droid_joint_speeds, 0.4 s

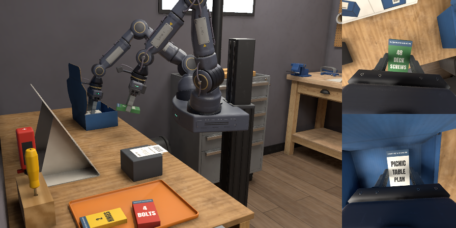R joints -5 54 -7 81 -17 34 -9, 606 -170 53, 22 9 -97, 37 -93 0, 57. L joints -48 20 -47 127 -16 20 15, 415 197 161, 34 0 -94, 0 -100 0, 57. Torso joints 584. Base. Camera 449 1542 494, -16 -95 -26, -99 16 1

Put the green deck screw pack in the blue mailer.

[0.04, 0.16, -0.01, -0.05, -0.01, -0.12, 0.00, 0.59, 0.00, 0.00, 0.00, 0.00, 0.00, 0.00, 0.00, 0.57, 0.000, 0.000, 0.000, 0.000]
